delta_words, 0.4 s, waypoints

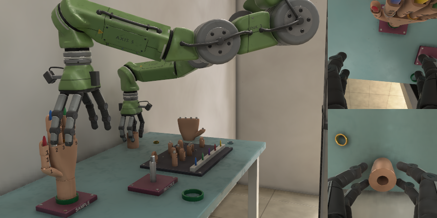R -136 339 1397, 0 100 0, -39 0 -92, 52, tips 18 -34 147, 18 34 147, -18 34 147, -18 -34 147. L -187 174 781, 0 100 0, 39 0 92, 126, tips 18 74 147, 18 -74 147, -18 -74 147, -18 74 147. Base. Camera 1185, -1 16 99, 100 3 0

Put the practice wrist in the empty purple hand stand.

R down 2 tipaway 0 close 6t500504500i500496500m500496500r500504500 L right 0 B500500500
